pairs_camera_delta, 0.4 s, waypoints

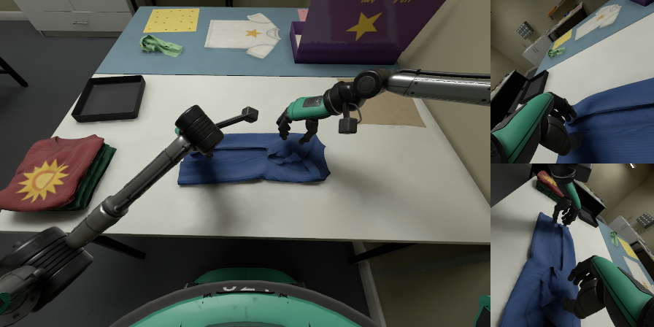R 132 -71 565, -2 53 85, -92 -35 20, 31, tips 15 24 124, 21 70 126, 4 70 125, -13 71 122, -28 72 109. L -105 -41 559, 0 51 86, 43 78 -46, 31, tips 15 -24 124, 21 -70 125, 4 -70 125, -12 -71 122, -28 -73 109. Base. Head 0 51. Camera 1297, 0 -54 -84

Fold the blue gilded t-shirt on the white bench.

R: position x=-3 y=-6 z=+24 rotation rx=+0.1 ry=-7.9 rz=-11.5 grip=-1 thumb thumb_x=+0 thumb_y=+0 thumb_z=+0 middle middle_x=+0 middle_y=+0 middle_z=+0 ring ring_x=+0 ring_y=+0 ring_z=+0 little little_x=+0 little_y=+0 little_z=+0 | L: position x=+4 y=+5 z=+10 rotation rx=+0.0 ry=-3.5 rz=-5.7 grip=-1 thumb thumb_x=+0 thumb_y=+0 thumb_z=+0 index index_x=+0 index_y=+0 index_z=+0 middle middle_x=+0 middle_y=+0 middle_z=+0 ring ring_x=+0 ring_y=+1 ring_z=+0 little little_x=+0 little_y=+0 little_z=+0
